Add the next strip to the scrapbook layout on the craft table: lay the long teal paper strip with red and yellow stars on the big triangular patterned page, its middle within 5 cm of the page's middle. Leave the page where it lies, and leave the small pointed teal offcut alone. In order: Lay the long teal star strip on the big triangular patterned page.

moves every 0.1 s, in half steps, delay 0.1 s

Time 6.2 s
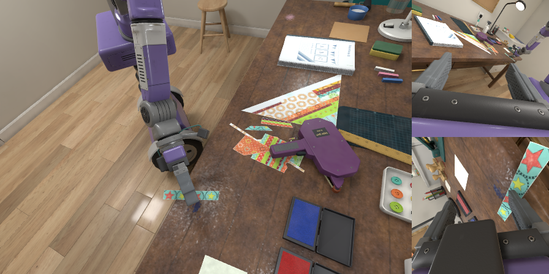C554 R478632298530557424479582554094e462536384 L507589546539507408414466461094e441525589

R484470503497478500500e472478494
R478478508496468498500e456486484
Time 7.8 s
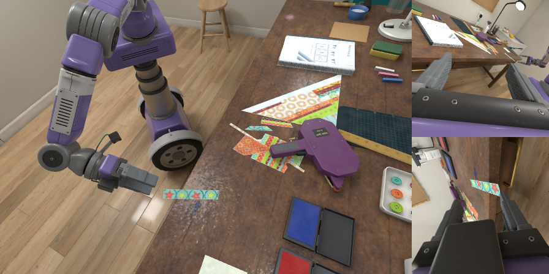C554 R452631307586548485453588509066e430558371 L507589546539507408414466461094e441525589

R481518505499486498500
hold
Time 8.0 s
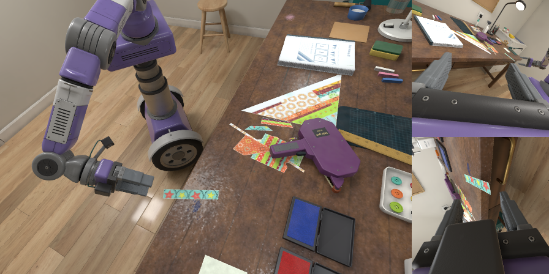C554 R448634308588547491453588505066e425565370 L507589546539507408414466461094e441525589

hold
R519510498
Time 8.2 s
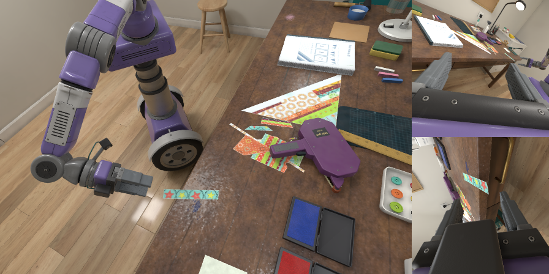C554 R448635308588547492453588504066e423568371 L507589546539507408414466461094e441525589

R537520495
R549526496
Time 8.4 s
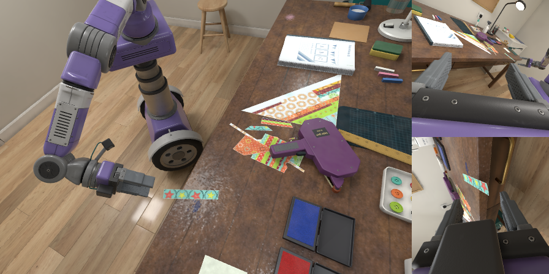C554 R451636308588547492453588504066e424568371 L507589546539507408414466461094e441525589

R549524496500500500486
R543522496
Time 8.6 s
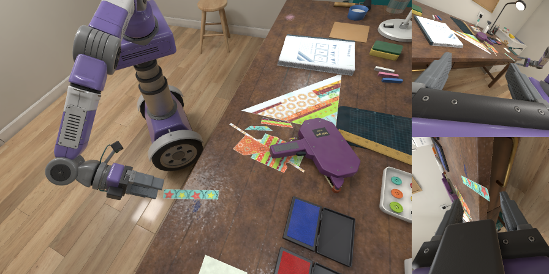C554 R456639307588547492453588504066e426570371 L507589546539507408414466461094e441525589

R535518495
R519512498
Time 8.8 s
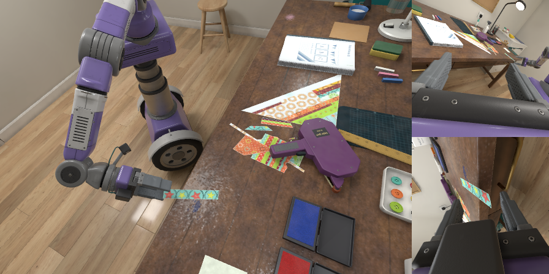C554 R460641307588547492453588504059e428572371 L507589546539507408414466461094e441525589

hold
R500500500
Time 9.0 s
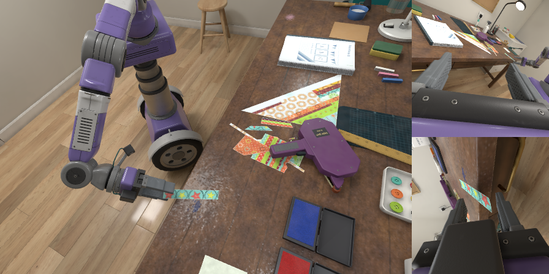C554 R462642306588547492453588505052e429573371 L507589546539507408414466461094e441525589

R500498500500500500460
R500500500500500500460
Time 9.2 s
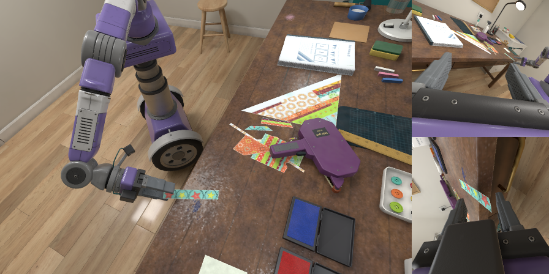C554 R462642306588547492453588504045e429573371 L507589546539507408414466461094e441525589

R500500500500500500462
hold
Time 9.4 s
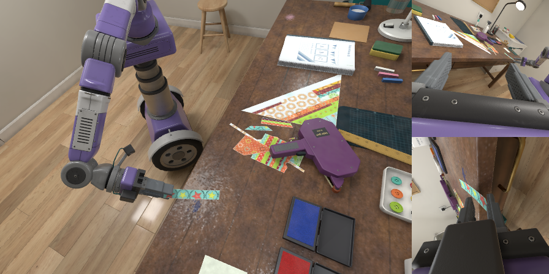C554 R462642307588547492453588505016e429573371 L507589546539507408414466461094e441525589

hold
hold
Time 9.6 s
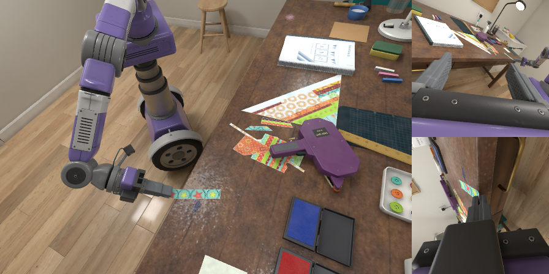C554 R462642306588547492453588505001e429573371 L507589546539507408414466461094e441525589

R500496500
R500480500
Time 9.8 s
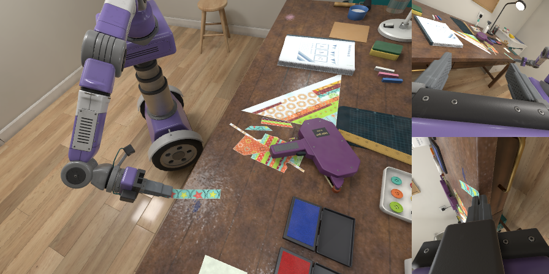C554 R462642306588547492453588505001e429573371 L507589546539507408414466461094e441525589

R501460502
R504436502
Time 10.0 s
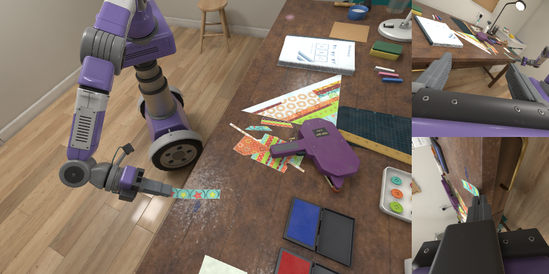C554 R462639306588547492453588504001e429571371 L507589546539507408414466461094e441525589

R507420505500498500500
R514416511500494503500e529426507
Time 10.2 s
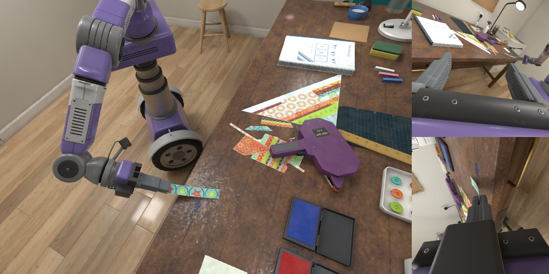C554 R462632307588547492453588504001e431565371 L507589546539507408414466461094e441525589

R524420517501492504500e537428514
R528434518501494504500
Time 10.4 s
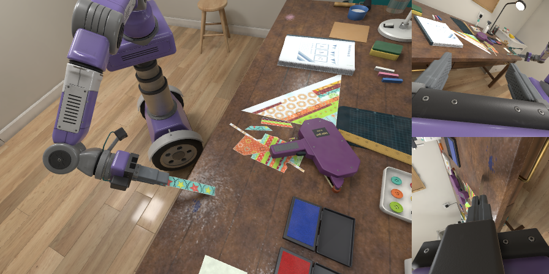C554 R464623308587548494452588503001e434557371 L507589546539507408414466461094e441525589

R523452515500494503500
R510476510
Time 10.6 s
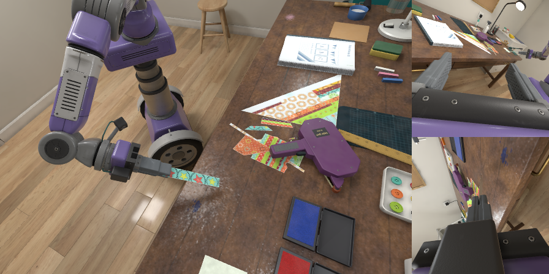C554 R467616310587550495450587502001e437549373 L507589546539507408414466461094e441525589

R504490502
hold
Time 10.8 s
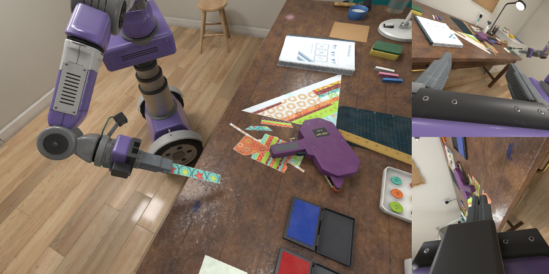C554 R468614311587550496450587502001e439546373 L507589546539507408414466461094e441525589

hold
hold
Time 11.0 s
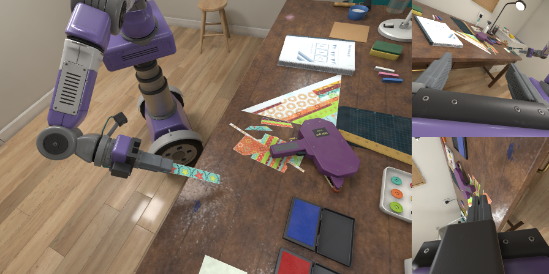C554 R468614311587550497450587502001e439546374 L507589546539507408414466461094e441525589

R520496518500496500500
R542490538501494502500
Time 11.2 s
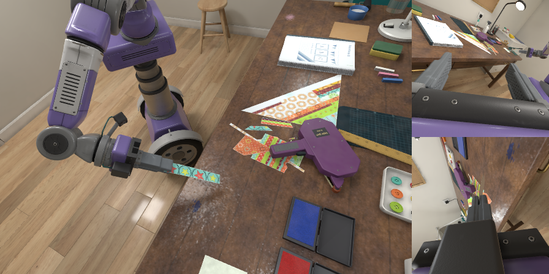C554 R468614311587550497450587502001e439546373 L507589546539507408414466461094e441525589

R564482556501490502500
R574480566500488500500
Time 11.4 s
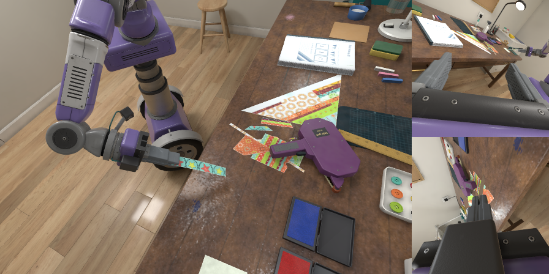C554 R474612316586550499450586501001e442543375 L507589546539507408414466461094e441525589

R580480569498488501500
R581480571500488503500
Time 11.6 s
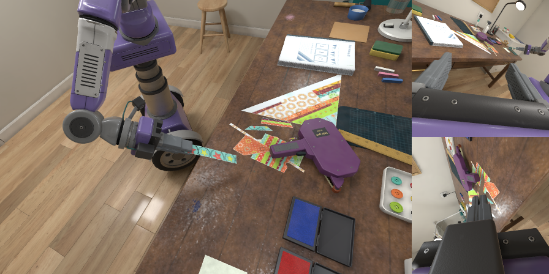C554 R482610323586550503450587498001e446537378 L507589546539507408414466461094e441525589

R581480571501486502500
R581482571500486500500
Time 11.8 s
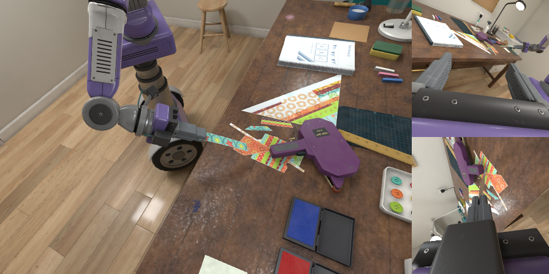C554 R491608331586551507449586496001e451531382 L507589546539507408414466461094e441525589

R582486570500488500500
R586490567501488502500
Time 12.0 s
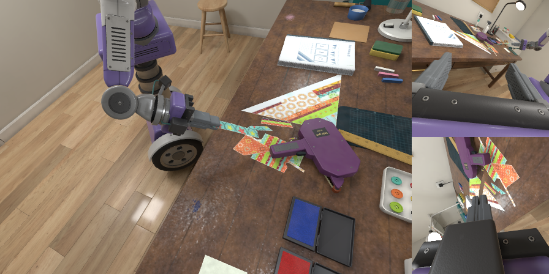C554 R499606338585551511450586493001e454526386 L507589546539507408414466461094e441525589

R587496566501488502500
R587502563498488501500
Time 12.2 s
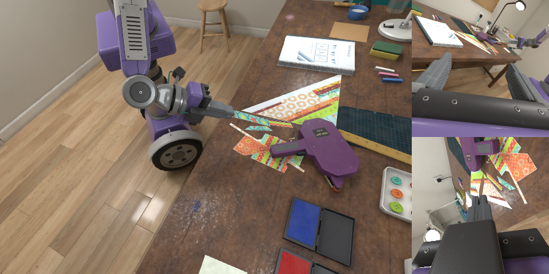C554 R509605346585551515449586492001e457523389 L507589546539507408414466461094e441525589

R587506563498488501500
R589510562500490500500e539500522
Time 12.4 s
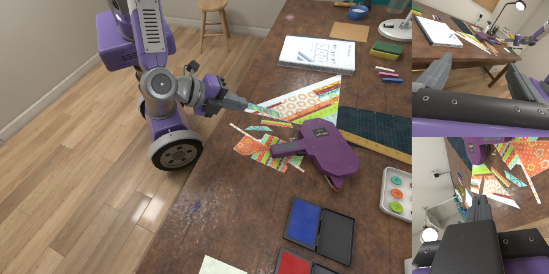C554 R518606352584552518450586489001e460521392 L507589546539507408414466461094e441525589

R589516559500492500500
R591522555498492501500
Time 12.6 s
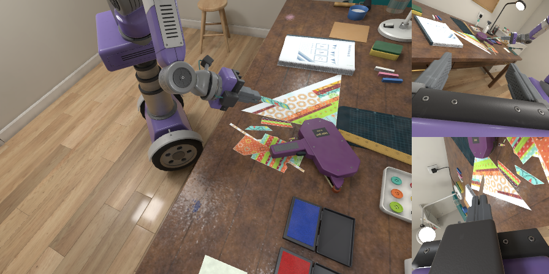C554 R528607359583552521450586487001e464521394 L507589546539507408414466461094e441525589

R590524553498492501500
R590526553500492500500
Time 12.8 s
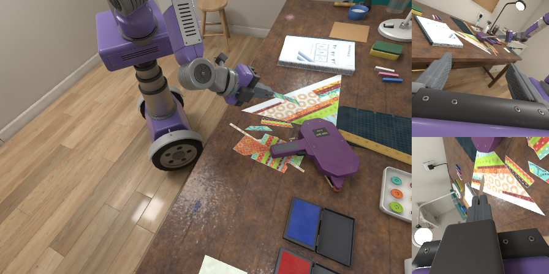C554 R537610365582552523450585485001e468522396 L507589546539507408414466461094e441525589

R589528552501492502500
R590528550500492503500
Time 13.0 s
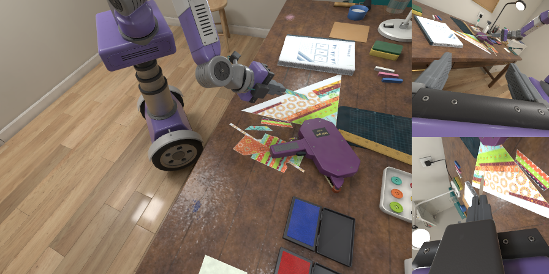C554 R547613371581552526450585484001e473525398 L507589546539507408414466461094e441525589

R586532549498492501500
R574536543498494501500
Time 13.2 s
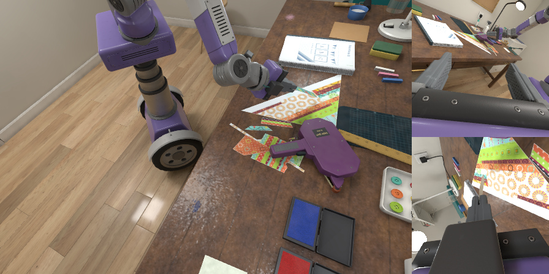C554 R557616376580553529450585483001e477529399 L507589546539507408414466461094e441525589

R543548527498496504500
R512558511496498508500
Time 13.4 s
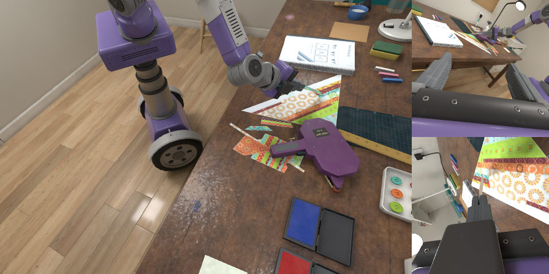C554 R564620380579554530450584481001e482533401 L507589546539507408414466461094e441525589

R487566497494498512500
R480566491493500513500
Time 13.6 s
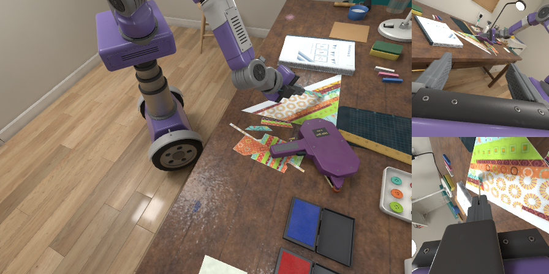C554 R564627381576557530447582480001e484537401 L507589546539507408414466461094e441525589

R482556491493500513500
R488540494494500512500
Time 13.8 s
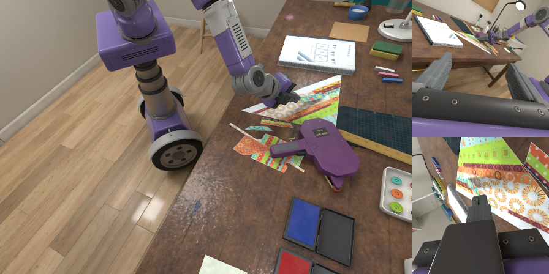C554 R562634380573561529443579478001e485541400 L507589546539507408414466461094e441525589

R493522498496500508500
hold
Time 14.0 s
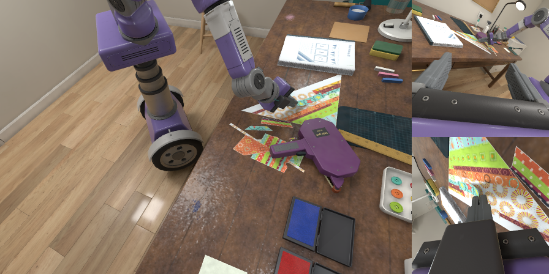C554 R561637380571565528440576476001e486543401 L507589546539507408414466461094e441525589

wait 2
R500500500500500500525
hold
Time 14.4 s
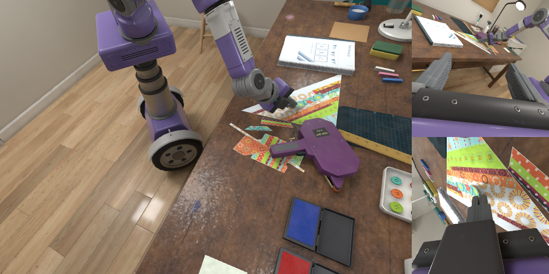C554 R561638380571565528439576476001e487543401 L507589546539507408414466461094e441525589

hold
hold
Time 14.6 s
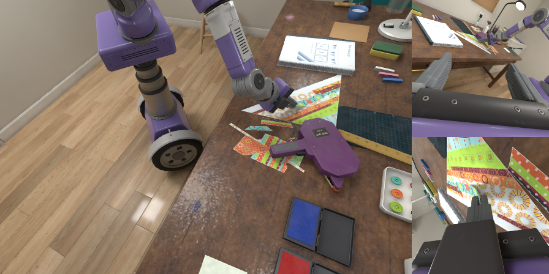C554 R561638380571565528439576476009e487543401 L507589546539507408414466461094e441525589

hold
hold
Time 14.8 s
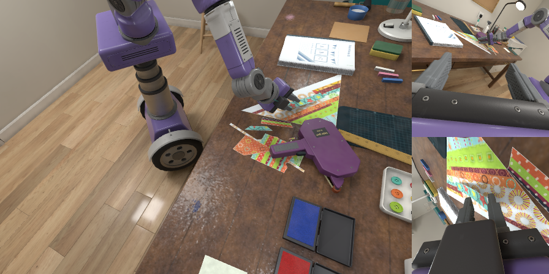C554 R561638380571565528439576476026e487543401 L507589546539507408414466461094e441525589

R489500496500500503500
R471500490498500507500
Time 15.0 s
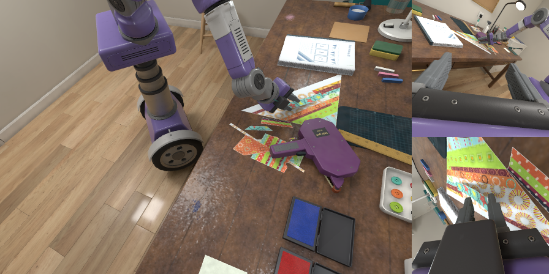C554 R560638380570565528439576476026e487543401 L507589546539507408414466461094e441525589

R456500481494500512500
R450498479493500516500
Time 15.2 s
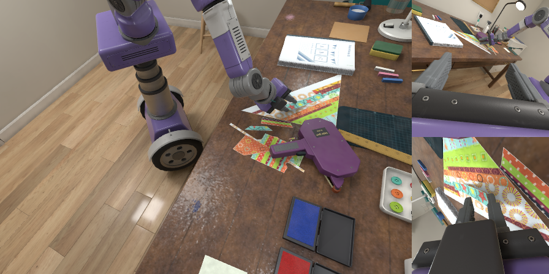C554 R557638378568568527437573475026e486542401 L507589546539507408414466461094e441525589

R451486481494500515531
R455462483499500506500
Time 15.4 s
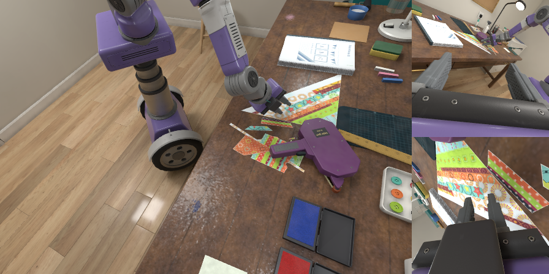C554 R551637376564573525432569473026e485539401 L507589546539507408414466461094e441525589

R458434483502500493540e469450500
R458412483507500484540e459444497
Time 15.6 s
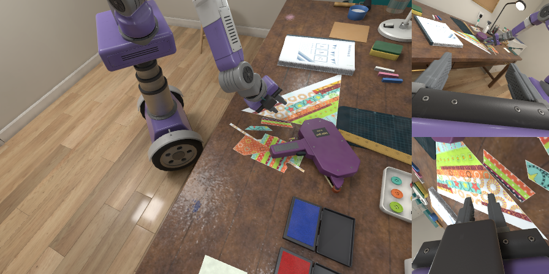C554 R547632374564573525432568473026e483534401 L507589546539507408414466461094e441525589

R463406486509500480540
R470418488508500481540
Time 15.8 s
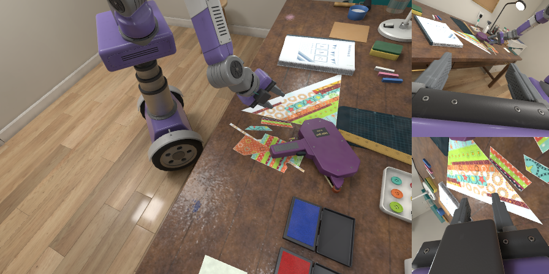C554 R542622372569568527437574475046e479528401 L507589546539507408414466461094e441525589

R481446492506498488540
R492476496
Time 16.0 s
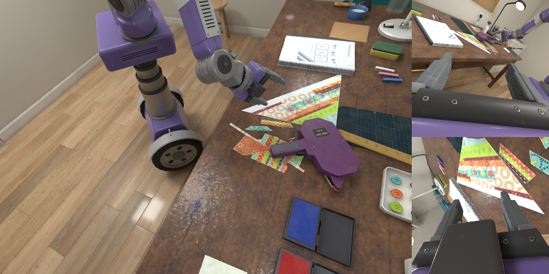C554 R539614371573563528442578477075e474523400 L507589546539507408414466461094e441525589

hold
hold
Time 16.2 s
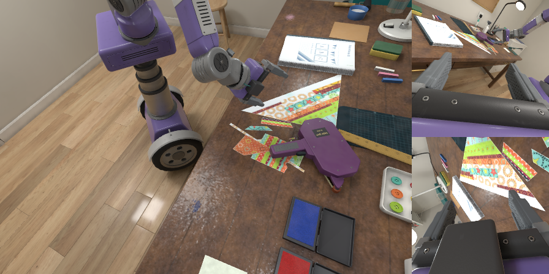C554 R539612371573562529443579477094e472522400 L507589546539507408414466461094e441525589

hold
hold
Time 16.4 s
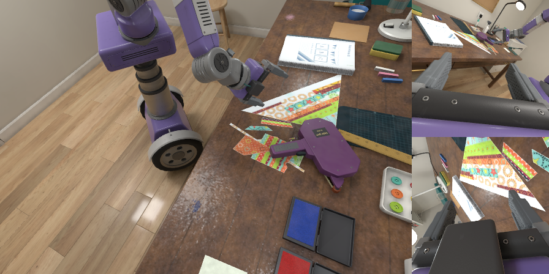C554 R539612371573562529443579477094e472522400 L507589546539507408414466461094e441525589

hold
hold
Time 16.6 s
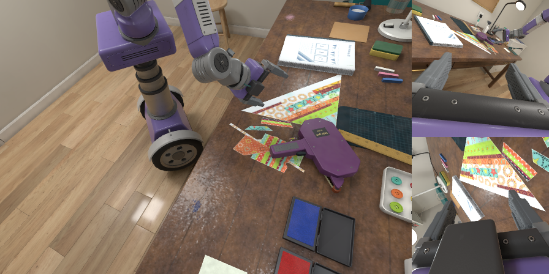C554 R539612371573562529443579477094e473522400 L507589546539507408414466461094e441525589

hold
hold
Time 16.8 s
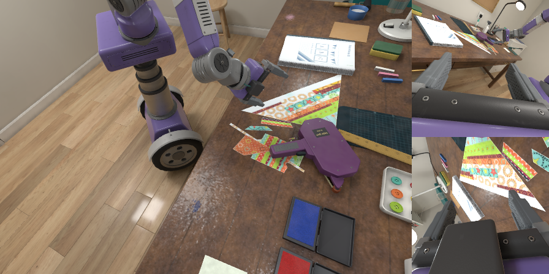C554 R539612371573562529443579477094e473522400 L507589546539507408414466461094e441525589

hold
hold
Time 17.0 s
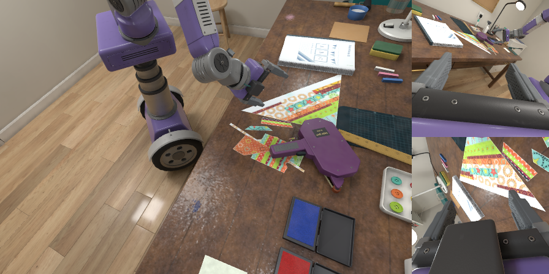C554 R539612371573562529443579477094e473522400 L507589546539507408414466461094e441525589

done
